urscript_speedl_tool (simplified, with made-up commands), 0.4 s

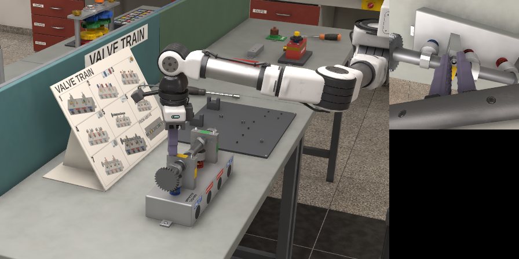R -32 656 1416, 0 100 1, -12 0 99, 9. Base. Camera 1671, 1 39 92, 100 -3 0

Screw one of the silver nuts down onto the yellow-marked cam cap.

speedl(in_tool([0.000, 0.001, 0.000, 0.01, 0.01, 0.00]), a=5)
rq_move(199)
set_base([0.000, 0.000, 0.000])
